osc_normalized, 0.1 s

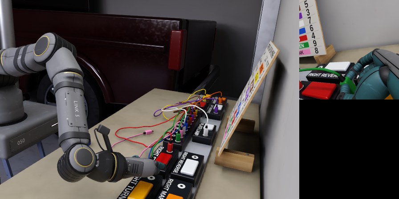R 597 -28 71, 1 90 -44, 100 0 2, 4, tips 14 27 91, 15 49 93, 6 38 52. Base. Camera 780 -609 432, -32 90 -29, 94 35 6

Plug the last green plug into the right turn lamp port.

[0.002, -0.003, -0.005, 0.000, 0.000, 0.000, 1.00, 0.000, 0.000, 0.000, 0.000, 0.000, 0.000, 0.000, 0.000, 0.000, 0.000, 0.000, 0.000]
